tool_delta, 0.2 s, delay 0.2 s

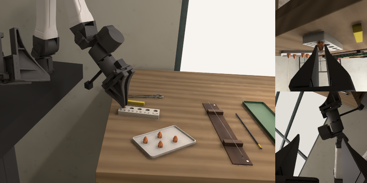R -211 215 538, 65 20 73, -74 34 57, 75. L -26 374 771, 63 68 -37, 50 0 86, 12. Camera 403, 2 39 92, 100 -6 0

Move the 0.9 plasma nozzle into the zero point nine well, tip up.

L481501496500499500499
